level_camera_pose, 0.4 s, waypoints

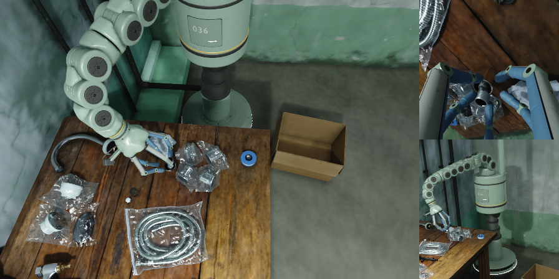R -183 772 365, 40 92 -2, 18 -6 98, 40, tips 0 -26 191, 24 -8 191, 15 20 191, -16 22 191, -25 -8 191. Camera 833, -4 87 50, 100 4 0
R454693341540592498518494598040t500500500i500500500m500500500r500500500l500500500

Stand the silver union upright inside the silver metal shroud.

R454696340539592497518495598025r506491497l511503497
